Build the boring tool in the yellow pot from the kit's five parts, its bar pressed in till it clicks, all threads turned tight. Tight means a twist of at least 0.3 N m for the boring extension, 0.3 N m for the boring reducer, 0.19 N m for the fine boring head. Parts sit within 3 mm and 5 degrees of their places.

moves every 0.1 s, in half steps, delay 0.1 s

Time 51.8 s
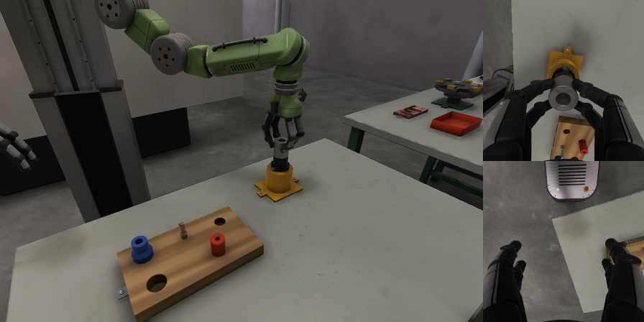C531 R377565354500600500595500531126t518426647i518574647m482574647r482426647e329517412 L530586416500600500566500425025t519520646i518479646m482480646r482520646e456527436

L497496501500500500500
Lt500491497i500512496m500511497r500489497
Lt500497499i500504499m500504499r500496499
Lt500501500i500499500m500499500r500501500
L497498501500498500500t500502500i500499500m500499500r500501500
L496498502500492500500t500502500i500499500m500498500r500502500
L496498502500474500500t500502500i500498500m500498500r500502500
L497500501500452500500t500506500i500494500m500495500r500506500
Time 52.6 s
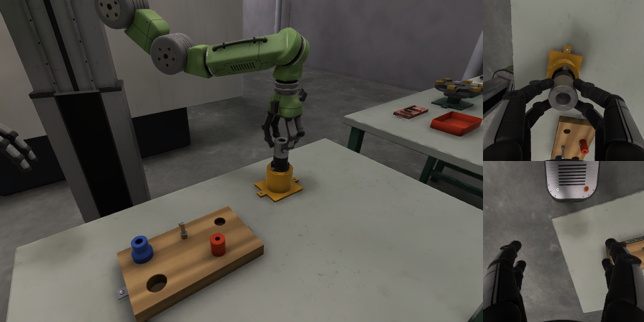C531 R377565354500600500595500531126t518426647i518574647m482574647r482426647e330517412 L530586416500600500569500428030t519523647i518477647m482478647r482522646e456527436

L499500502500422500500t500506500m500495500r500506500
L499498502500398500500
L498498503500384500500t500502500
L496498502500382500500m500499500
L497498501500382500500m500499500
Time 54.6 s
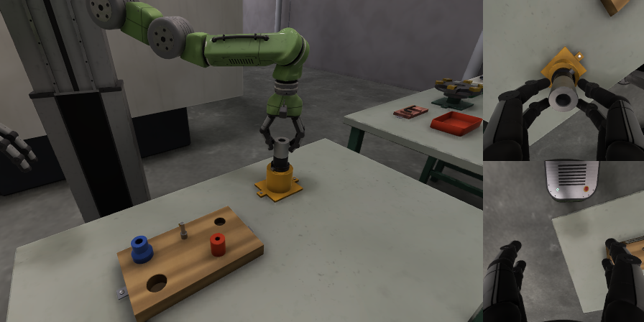C531 R377565354500600500595500531126t518426647i518574647m482574647r482426647e330518412 L530586416500600500400500501042t519529647i518471647m482472647r482528646e456516436

L500498500500380500500e501490498
L497498501500380500500
L497498501500382500500
L497498501501382498500
L499496502501384498500
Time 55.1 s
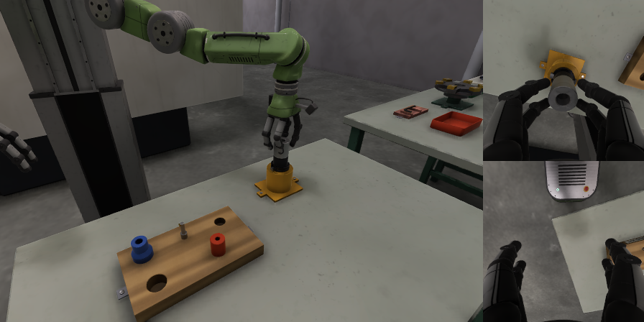C531 R377565354500600500595500531126t518426647i518574647m482574647r482426647e330517412 L530586416500600500450500413042t519529647i518471647m482472647r482528646e457513436

L497496501500382500500
L497498501500382500500e503490499
L496498502500390500500
L498498503500430500500
L499498502500470500500
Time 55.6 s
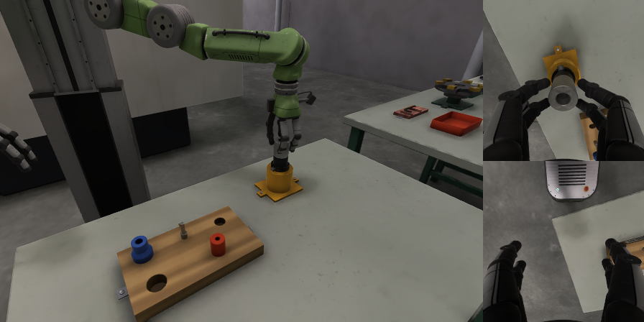C531 R377565354500600500595500531126t518426647i518574647m482574647r482426647e330518412 L530586416500600500545500411042t519529647i518471647m482472647r482528646e457510436

hold
hold
Lt500497500i500503500m500503500r500498500
L497498501500502500500t500495500i500505500m500505500r500496500
L497498501500504500500t500495500i500505500
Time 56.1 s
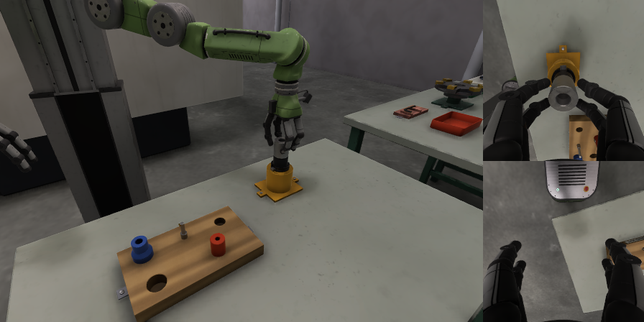C531 R377565354500600500595500531126t518426647i518574647m482574647r482426647e330518412 L530586416499600500550500414037t519527647i518473647m482474647r482527646e457510436

L497498501500506500500t500495500i500505500m500505500r500496500
L499498502498516499500t500495500i500505500m500505500r500496500
L499498502498532499500t500495500i500505500m500505500r500496500
L496498502500564500500t500495500i500501500m500501500r500496501
L497498501501592498500t499500500m500499500r500496501
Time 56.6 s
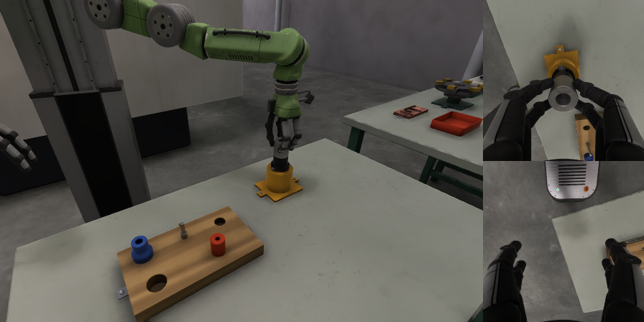C531 R377565354500600500595500531126t518426647i518574647m482574647r482426647e330518412 L530586416500600500527500404027t519521647i518478647m482479647r482522647e457510436

L499498502500608500500t500498499i500503499m500502499r500499500
L498498503500612500500t500494498i500511497m500510498r500494498
L498498503500612500500t500489496i500517494m500516495r500489495
L497496501498612499500t500487495i500519493m500518493r500483493
L497496501500612500500m500516494r500484494
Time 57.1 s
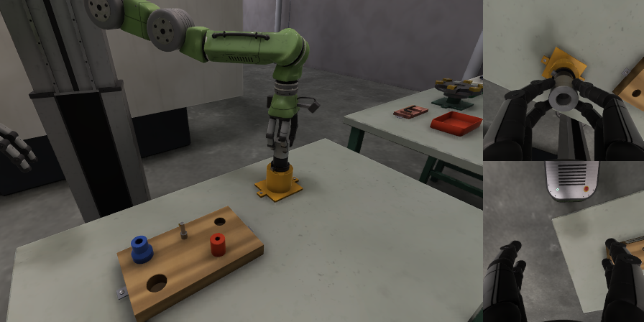C531 R378565354500600500595500531126t518426647i518574647m482574647r482426647e330518412 L530586416500600500436500423024t519519646i518480646m482481646r482520646e456513436

L497496501500612500500i500517494
L497494501500612500500t499488496
L497494501500612500500
L497494501500612500500
L497494501500610500500
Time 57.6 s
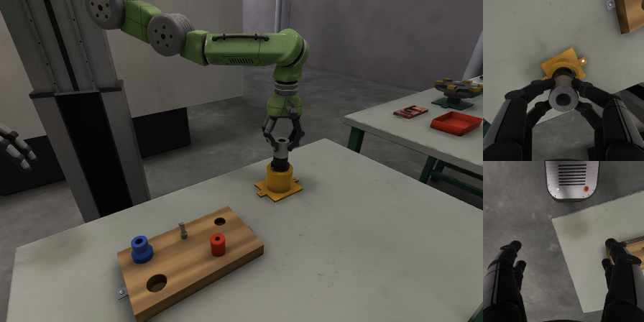C531 R378565353500600500595500531126t518426647i518574647m482574647r482426647e330518412 L530586416500600501401500511023t519519646i518480646m482481646r482520646e456516436

L497494501498612499500
L497494501500612500500
L497494501500612500500
L497494501500608500500
L497494501500594500500
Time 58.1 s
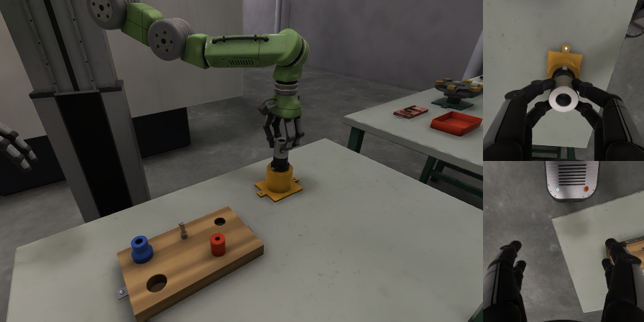C531 R378565354500600500595500531126t518426647i518574647m482574647r482426647e329518412 L530586416500600500454500589023t519519646i518480646m482481646r482520646e456519436

L497494501500576500500
L497494501500566500500
L497494501500564500500t499490497i500514496m500513496r500488496
L497494501500564500500t499492498i500511497m500511497r500491497
L496494502500566500500t499492497
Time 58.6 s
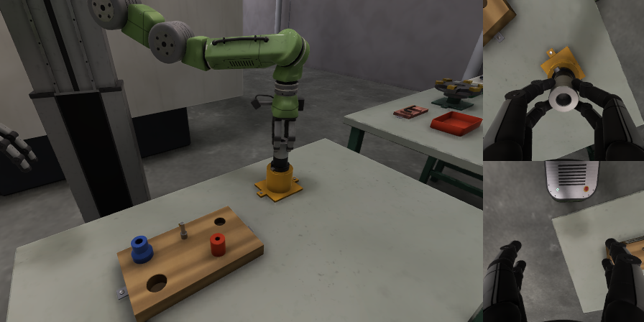C531 R377565354500600500595500531126t518426647i518574647m482574647r482426647e329518412 L530586416500600500515500599024t519520647i518480647m482481646r482520646e456520436

L496494502500566500500t499491497
L496494502500564500500i500512496m500511496
L497494501500564500500
L497494501500564500500
L496494502500564500500
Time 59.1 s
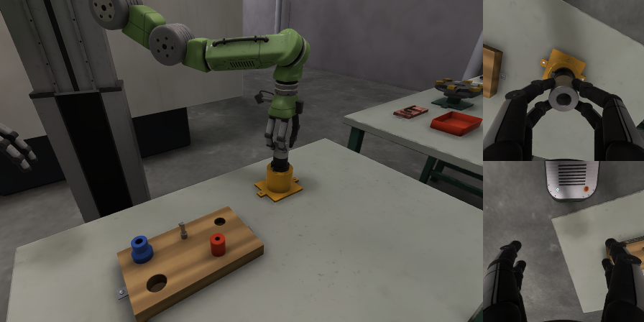C531 R378565354500600500595500531126t518426647i518574647m482574647r482426647e329518412 L530586416500600500566500575024t519520647i518480647m482481646r482520646e456522436

L498494503498564499500
L499494502498566499500
L497494501501566498500
L497494501501564498500
L497494501500564500500
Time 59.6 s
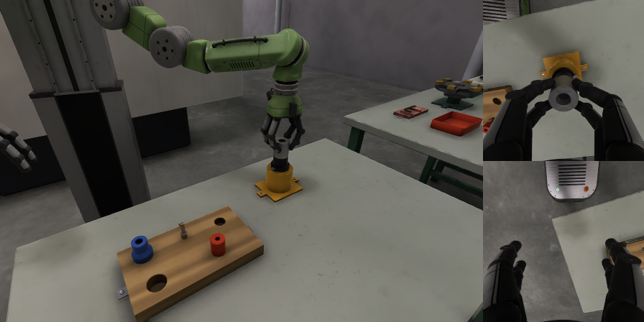C531 R377565354500600500595500531126t518426647i518574647m482574647r482426647e329518412 L530586416500600500596500527024t519519647i518480647m482481646r482520646e456523436

L499494502500564500500m500512496r500489496
L499494502500566500500t499490496i500514495m500513495r500487495
L496494502500566500500t499489496i500516494m500515495r500485495
L497494501500566500500t499488495i500517493m500516494r500485494
L498494503500566500500t498489496i500518493
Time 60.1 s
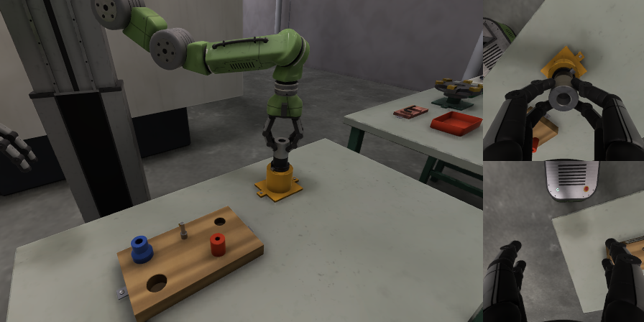C531 R377566353500600500595500531126t518426647i518574647m482574647r482426647e329518412 L530586416500600500596501472023t522517646i518479647m482484646r482519646e456524436

L498498503500478500500r500486495
hold
hold
hold
hold
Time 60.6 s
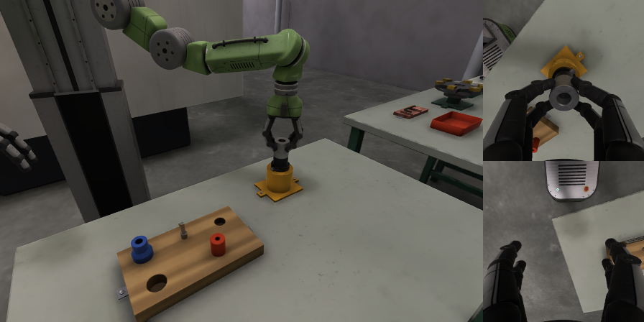C531 R377565354500600500595500531126t518426647i518574647m482574647r482426647e329518412 L530586416500600500598500481022t522518646i518480646m482483646r482518645e456524436

L499498502500508500500t497488496i500518493m500516494r500486495
L499498502500516500500
L499498502500520500500
L499498502500522500500
L499498502500522500500
